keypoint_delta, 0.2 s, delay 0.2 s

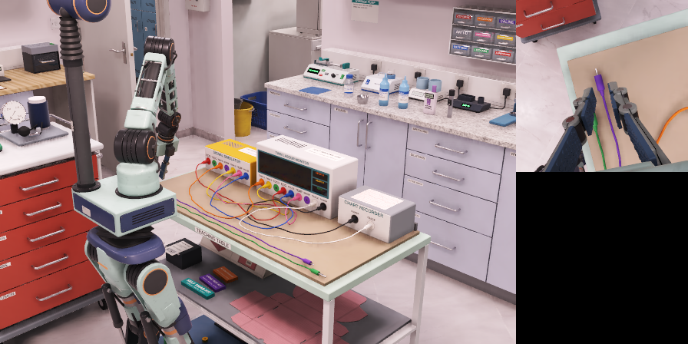R -405 953 2411, -24 94 24, 73 1 68, 23. Base. Camera 1036, 0 36 93, 100 0 0

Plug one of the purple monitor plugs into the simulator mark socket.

R484527507499500503499499503 B500500500
